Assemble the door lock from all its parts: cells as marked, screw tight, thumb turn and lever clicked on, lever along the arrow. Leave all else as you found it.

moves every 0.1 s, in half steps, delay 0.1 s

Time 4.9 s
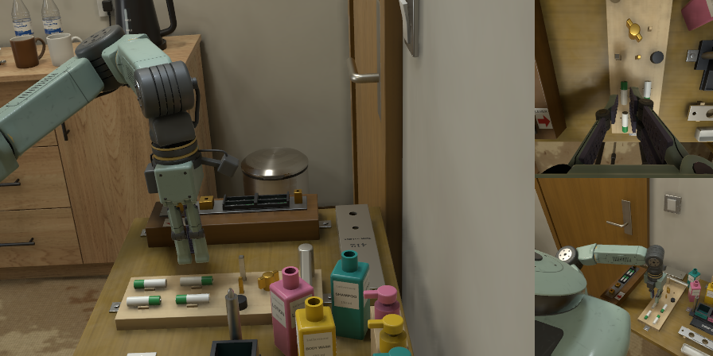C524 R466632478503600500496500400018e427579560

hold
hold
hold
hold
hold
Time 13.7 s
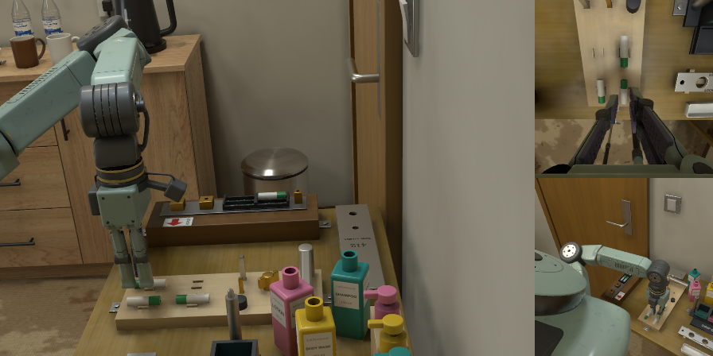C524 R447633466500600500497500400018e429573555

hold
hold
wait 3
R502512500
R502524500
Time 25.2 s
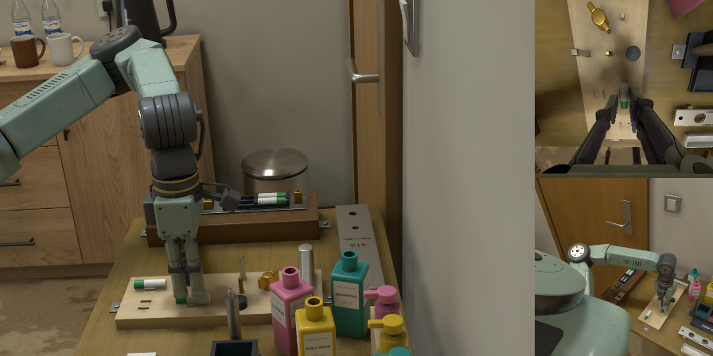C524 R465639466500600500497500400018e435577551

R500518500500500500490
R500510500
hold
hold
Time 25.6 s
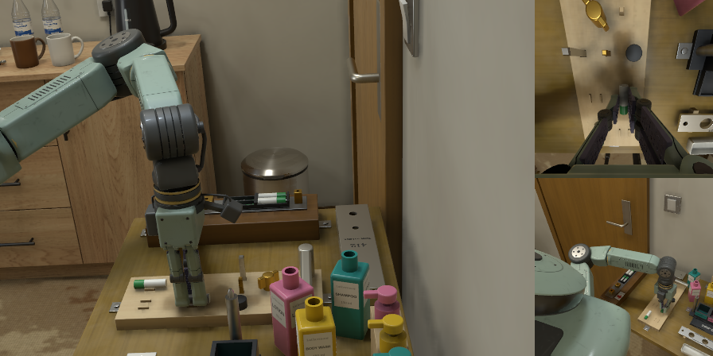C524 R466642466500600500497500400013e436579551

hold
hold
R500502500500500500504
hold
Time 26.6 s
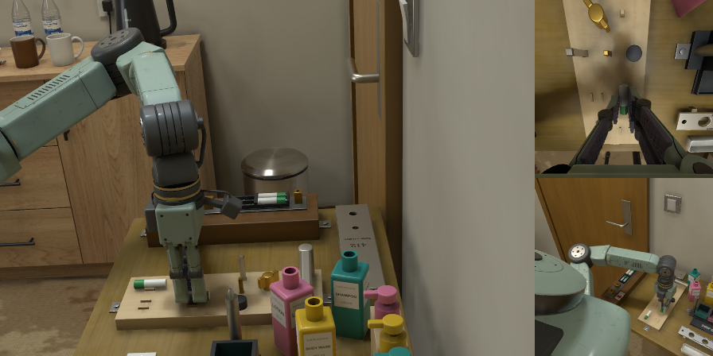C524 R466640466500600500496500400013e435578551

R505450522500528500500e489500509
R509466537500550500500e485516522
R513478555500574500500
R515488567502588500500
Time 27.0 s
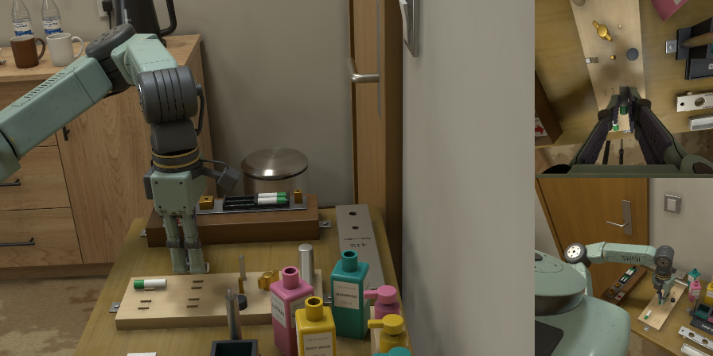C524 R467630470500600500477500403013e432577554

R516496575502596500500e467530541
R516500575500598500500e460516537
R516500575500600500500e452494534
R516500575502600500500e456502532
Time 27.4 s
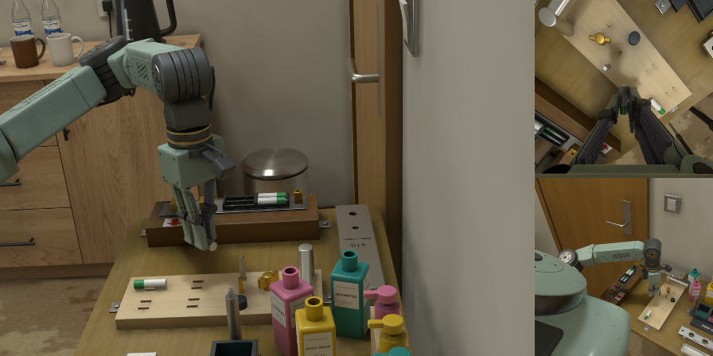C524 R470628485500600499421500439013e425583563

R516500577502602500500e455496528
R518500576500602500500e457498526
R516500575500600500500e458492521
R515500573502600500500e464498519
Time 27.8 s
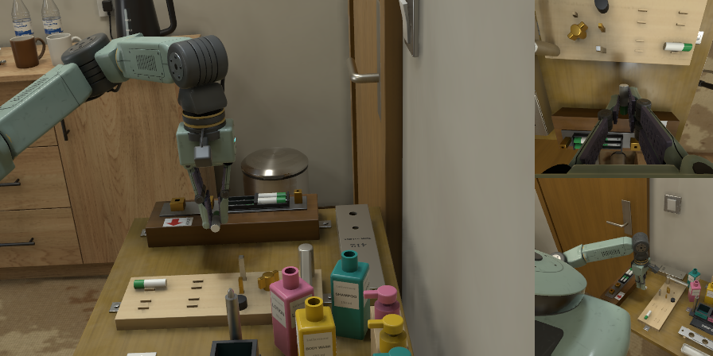C524 R474628501500600499400500508013e416583569

R516500575502600500500e464496517
R516500575500602500500e468510518
R516500575500600500500e468500514
R515502571500598500500e473500511
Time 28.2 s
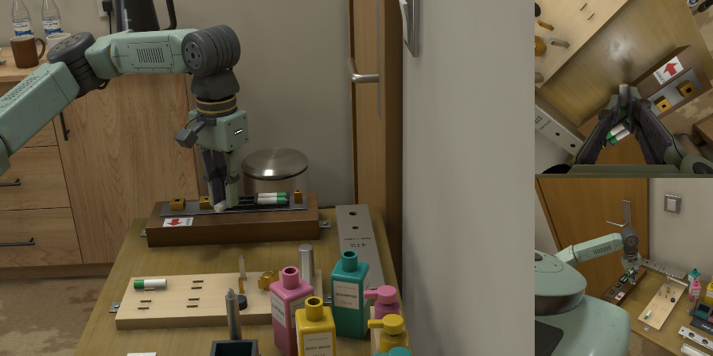C524 R477628517500600500431500572013e408583573

R514504563502586500500
R511506551502570498500e485508508
R509508537500552498500e482490504
R505508526500534500500e488488502
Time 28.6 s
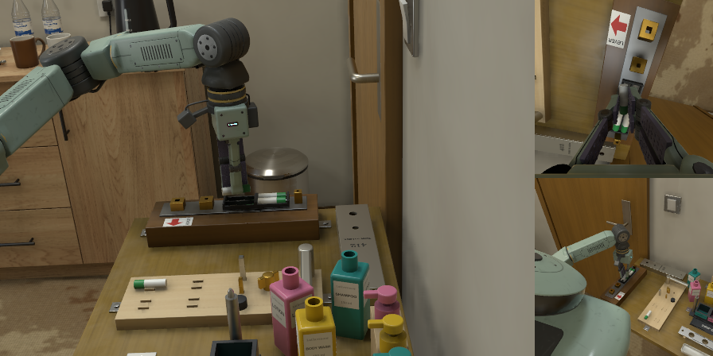C524 R480629530500600500486500599013e404585576

R502510514502520500500
R501510506502510500500
R500506502
hold
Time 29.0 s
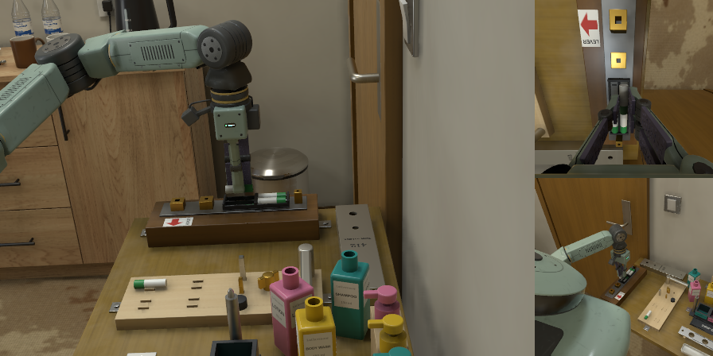C524 R481631534500600500503500600013e402584576

hold
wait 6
R500502500
R502508500
R502514500
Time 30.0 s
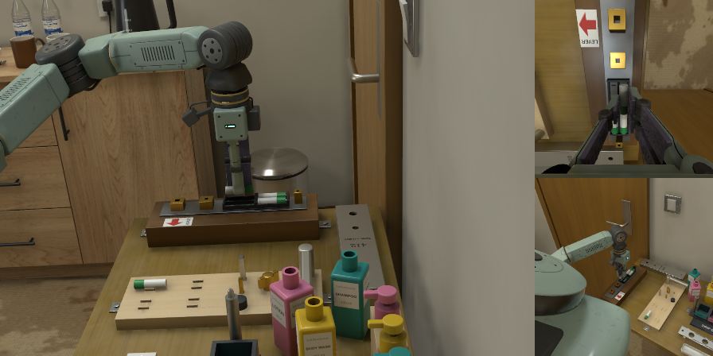C524 R481631534500600501504499600013e402584576

R500520498
R500522500
R500526500
R502516500
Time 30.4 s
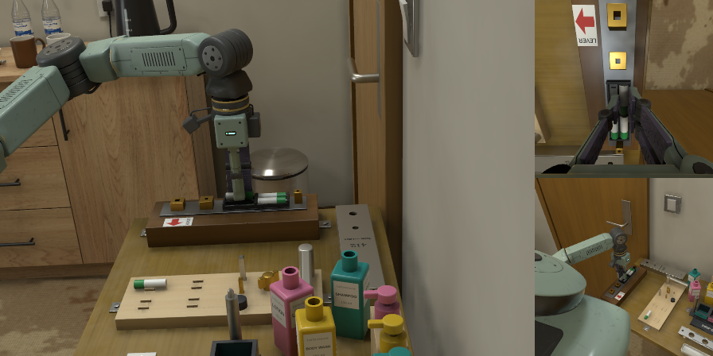C524 R481635534500600501504499600013e402586576

hold
hold
R500506500498500500510
R500502500498500500505
R500500500500500500500
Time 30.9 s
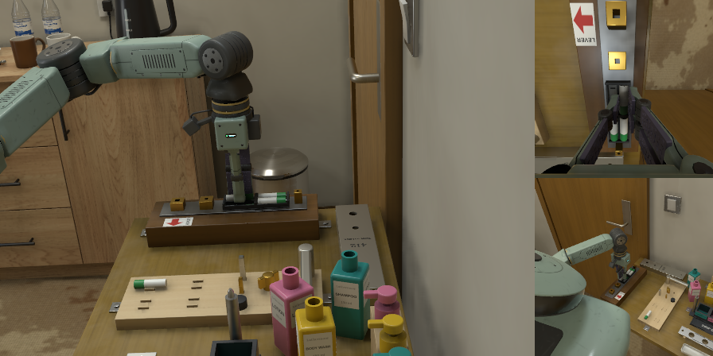C524 R481635534500600500504500600013e402586577

hold
hold
hold
hold
R500488500
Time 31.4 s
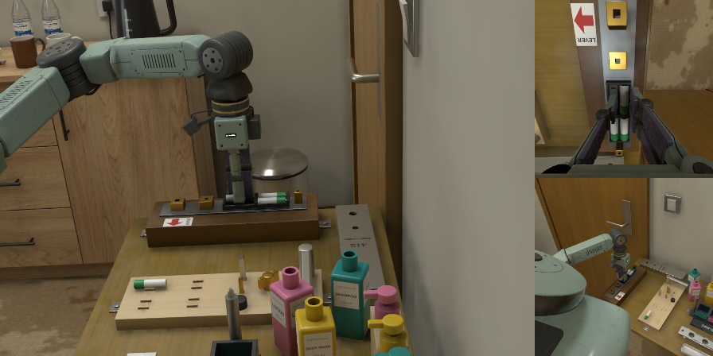C524 R481635534500600500504500600018e402586576

R498474498
R490466483
R479466462
R466478436
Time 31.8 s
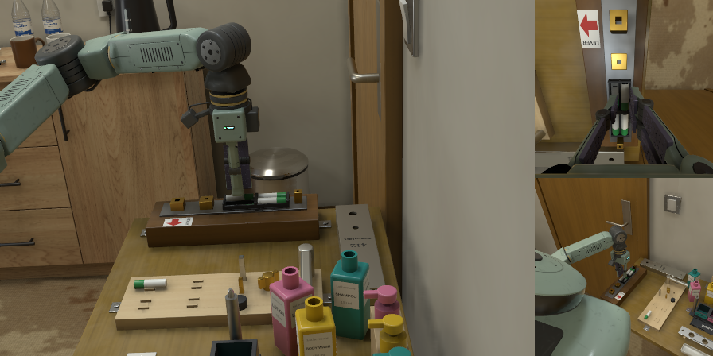C524 R480631533500600500504500600018e402584576

R453488413
R445496404
R443498404
R443500404
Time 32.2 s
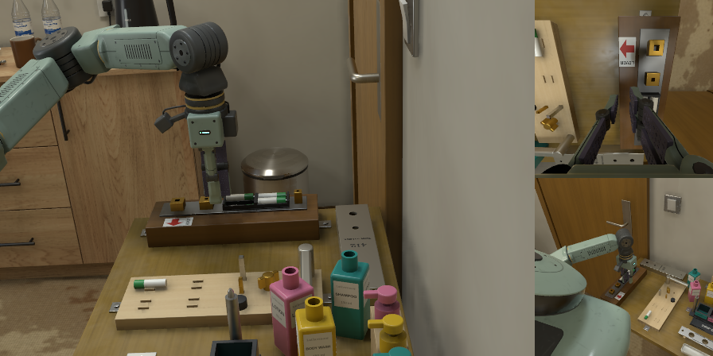C524 R471627517500600501504499600018e403580575

R445500402
R445502404e531472476
R445502404
R448506410
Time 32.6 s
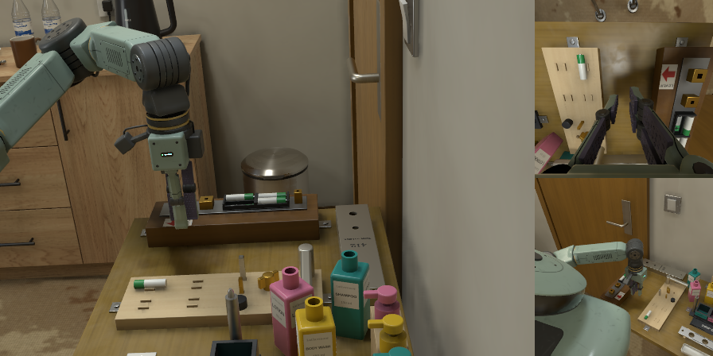C524 R459628496500600501504499600018e408575570

R451512416e559512472
R469520444e550528482
R482528466e533524490
R493524489
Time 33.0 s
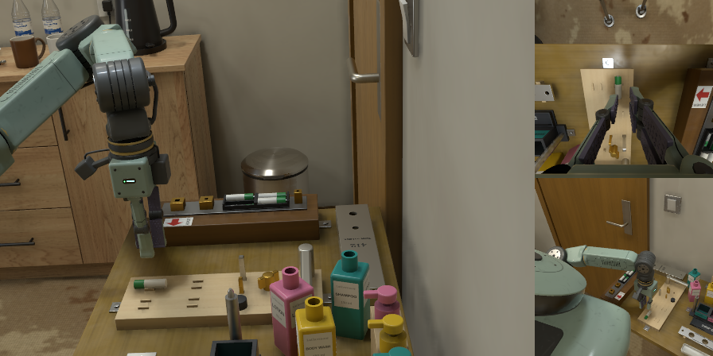C524 R449630480500600501504499600018e418575565

R498514496
R502508500
hold
hold
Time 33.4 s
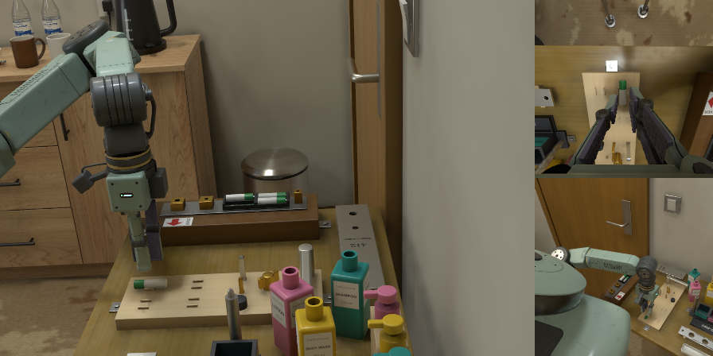C524 R448634478500600500504500600018e420576564

hold
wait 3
R500512498
R500524498
R500532498
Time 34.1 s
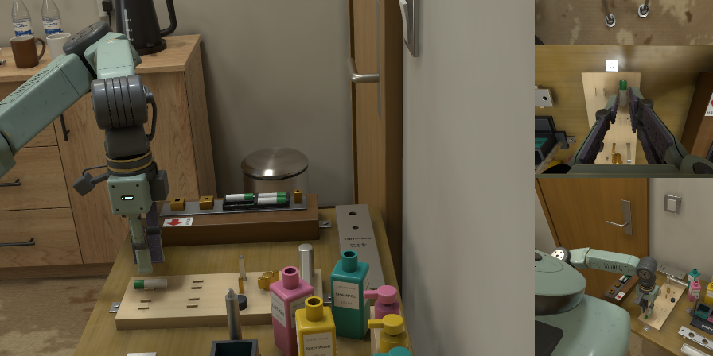C524 R448635478500600500504500600018e420577564

R500532498
R500526498
R500518500500500500490
R500510500
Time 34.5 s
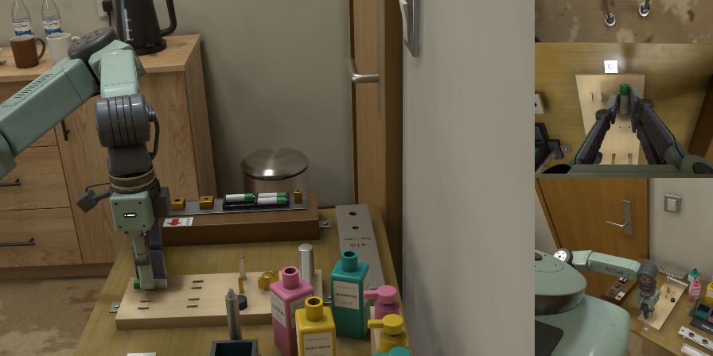C524 R448641478500600500504500600018e422579564

R500504500
hold
R500502500
hold
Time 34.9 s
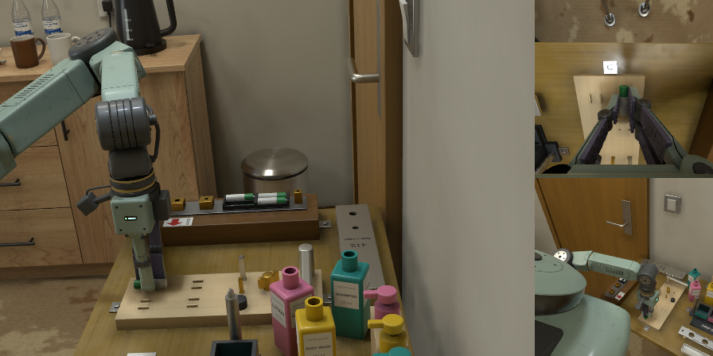C524 R448642478500600500504500600013e422580564

R500502500500500500504
hold
hold
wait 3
R500488500
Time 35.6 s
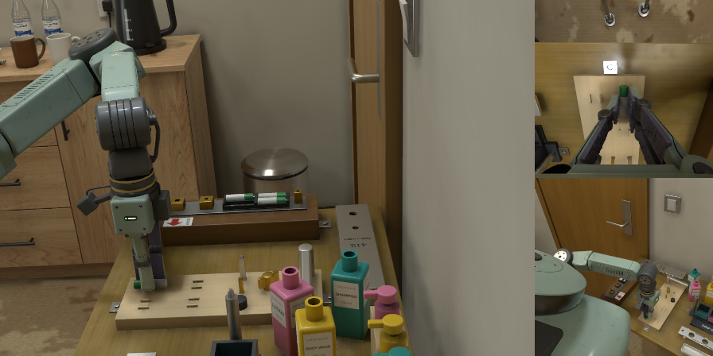C524 R448642478500600500503500600013e422580564

R500472500
R502454502500498500500
R504446503500492500500
R510454515502472500500
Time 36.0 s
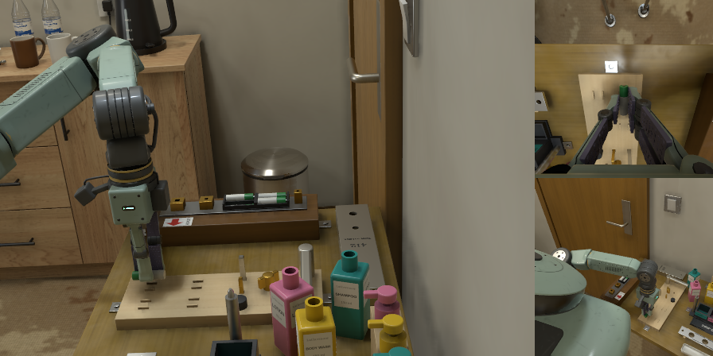C524 R448637478500600500503500600013e421578564

R518466528504450499500
R525478541506428499500e479490509
R531486551508412497500e475488509
R535494556509402495500e477490509
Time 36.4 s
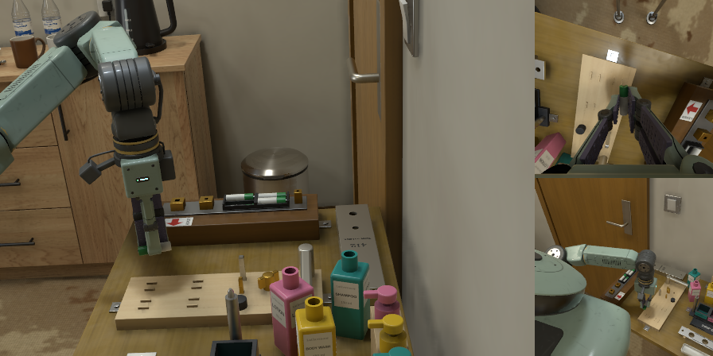C524 R451629483500600503470498595013e416573565

R535498556509402493500e479492509
R535500556509402491500e481492506
R535500556509400491500e487500508
R535500556509400489500e484490504
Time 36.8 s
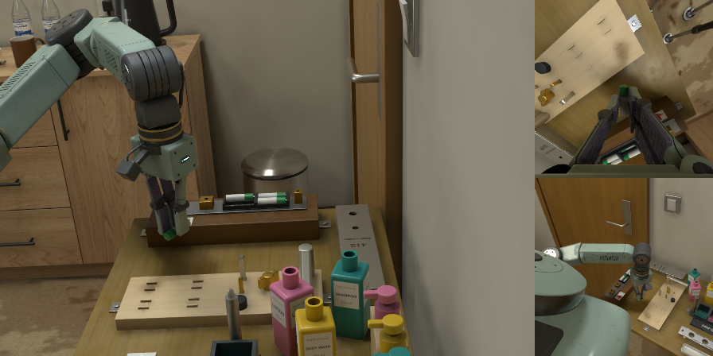C524 R459628495500600509415496552013e412571567

R535500556508400487500e487496506
R536498558508400485500e491502505
R535500556508400485500
R535500556508402483500e489480495
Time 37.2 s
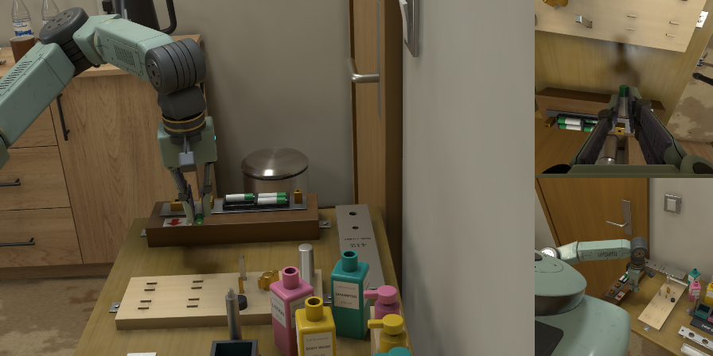C524 R467628507500599514402503481013e409571568

R535500554510404481500e496500502
R533502554510404481500e500504502
R533504554507406479500
R530504547508418481500
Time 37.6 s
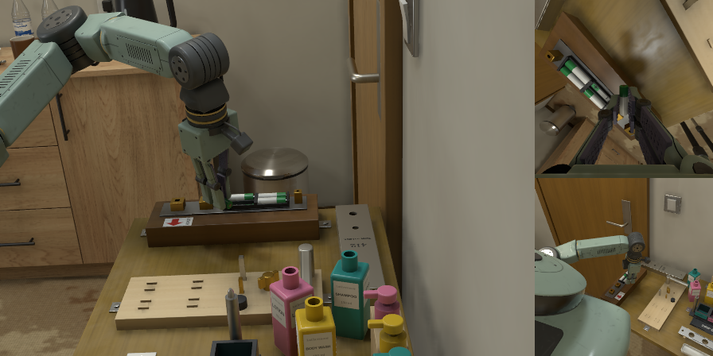C524 R474628519500598521440516422013e408570568

R525504539508432483500e505514505
R518508528504450487500e509528509
R513512521503466490500
R505510511503482494500
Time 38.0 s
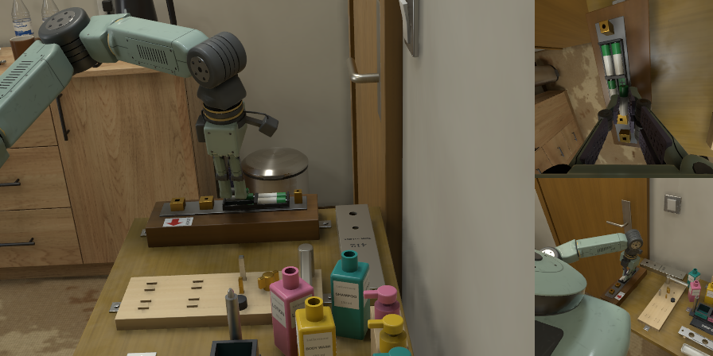C524 R480630527500597525487524404013e409571569

R502508504502492498500
hold
R500502500
hold
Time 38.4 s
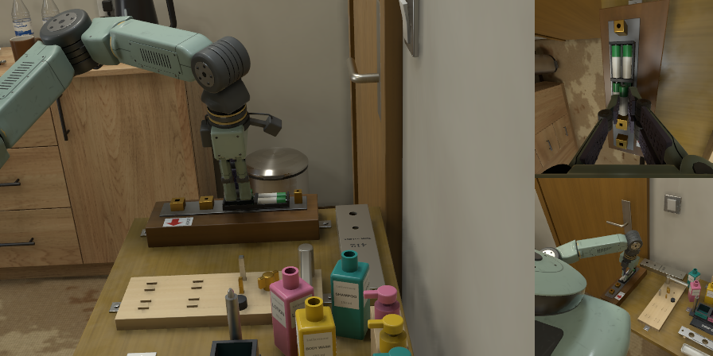C524 R481631529501597526497526404013e409572568

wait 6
R500504500
R500510502
R500516502
R500520500
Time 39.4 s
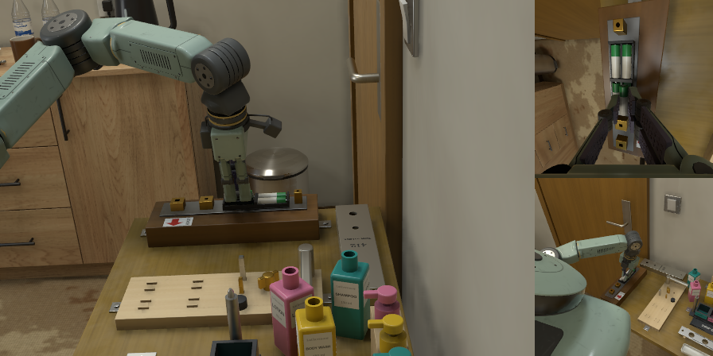C524 R481632529501597526496526403013e409572569

R500522500
R500522500
R500522502
R500520502
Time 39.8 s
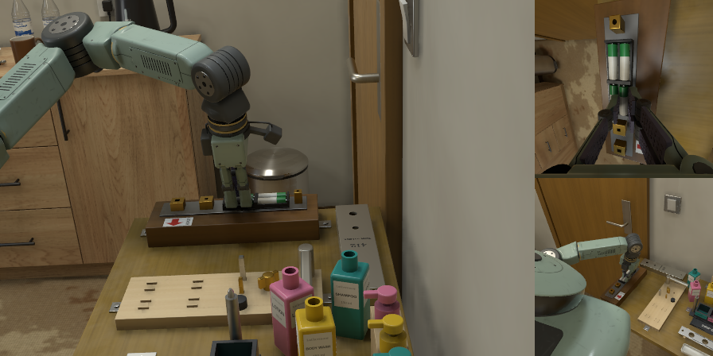C524 R481635529501596527496527404013e410573569

hold
hold
R500510500498500500510
R500502500498500500505
hold
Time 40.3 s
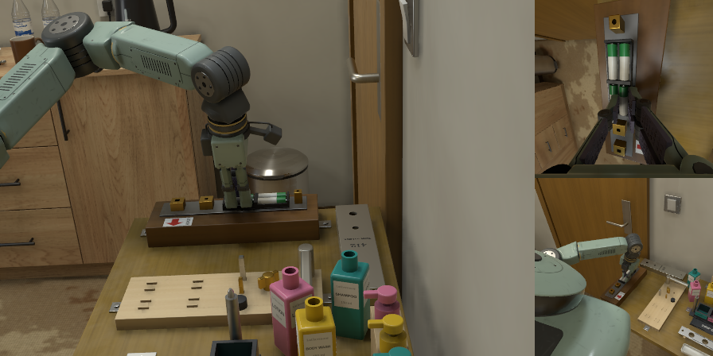C524 R481635528501596526496526404015e410573569

hold
R500502500
hold
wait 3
R500492500
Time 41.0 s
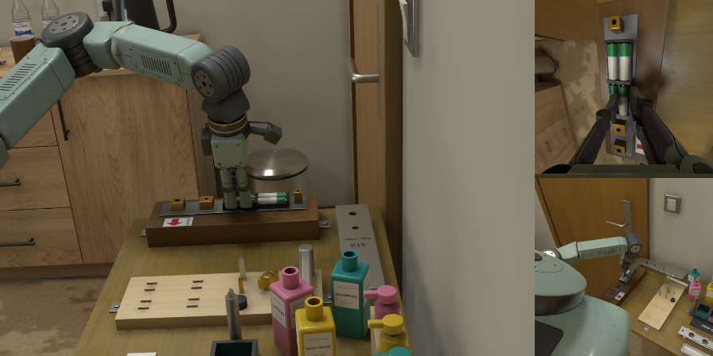C524 R481635528501597526496526404018e409573569

R500482502498500500500
R501478506488500502500
R499482510478500501495
R500494514472500500500
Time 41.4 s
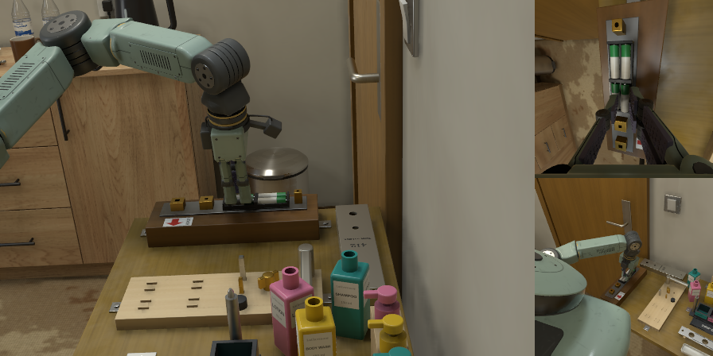C524 R481632529501597523496523403018e408573570

R500502514470500500500
R501510510476500501500
R501514506484500502500
R500516502494500501500
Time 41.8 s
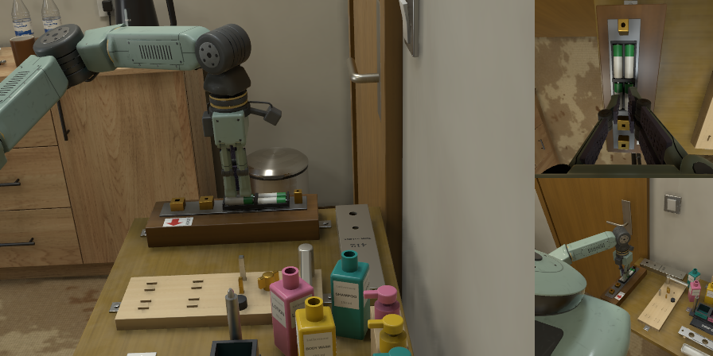C524 R481632532500600503496503400013e403580575

R500516502
R500522502
R500528500
R500528500
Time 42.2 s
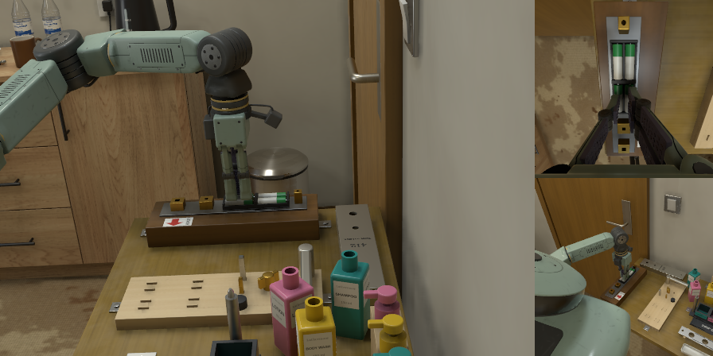C524 R481634532500600500496500400013e402582575

R500532500
R500534502
hold
hold
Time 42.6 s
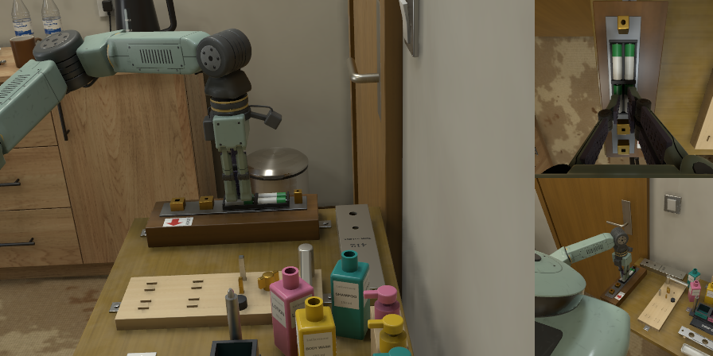C524 R481634532501600500496500400013e402582575

R500520502
R500506502
R500482498
R500460486501500496500
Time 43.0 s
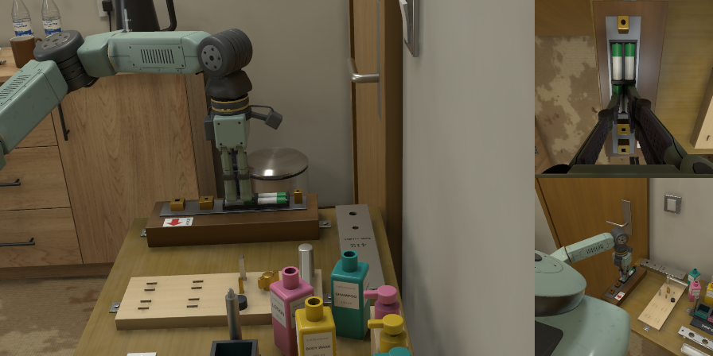C524 R481634532500600500496500400013e402582575

R500456456501500490500
R501472425500500482507
R502490403499500478500
R501496393499500474500e519492490
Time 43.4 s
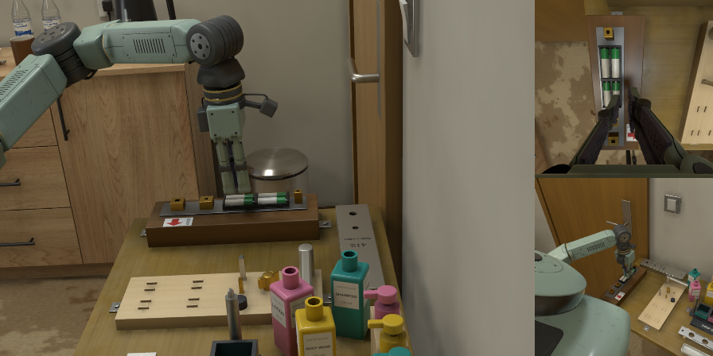C524 R481627523507600500496500400014e402578574

R500498389499500474500e528490484
R500500389499500474500e536486479
R500500387499500474500
R500500391499500474500e555496469
